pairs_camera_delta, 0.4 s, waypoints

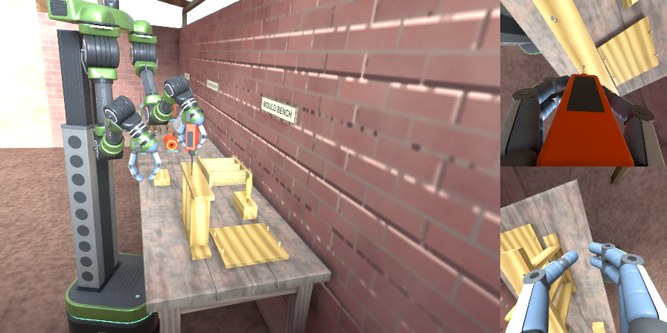R -358 34 1088, -2 98 21, -99 1 -15, 16, tips 0 -17 146, 12 16 147, -12 16 147. L -234 -88 1282, -8 94 32, 95 17 -26, 35, tips 0 26 144, 12 -26 146, -12 -26 146. Base. Camera 745, 8 -95 -31

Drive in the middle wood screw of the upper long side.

R: position x=+1 y=+1 z=-1 rotation rx=+0.1 ry=-0.6 rz=+0.3 grip=-1 thumb thumb_x=+0 thumb_y=+0 thumb_z=+0 index index_x=+0 index_y=-1 index_z=+0 middle middle_x=+0 middle_y=+0 middle_z=+0 | L: position x=-1 y=+14 z=+4 rotation rx=+0.2 ry=+0.3 rz=+0.7 grip=-14 thumb thumb_x=+0 thumb_y=-34 thumb_z=-16 index index_x=+0 index_y=+26 index_z=-9 middle middle_x=+0 middle_y=+27 middle_z=-10 | base forward=+0 left=+0 turn_left=+0.0
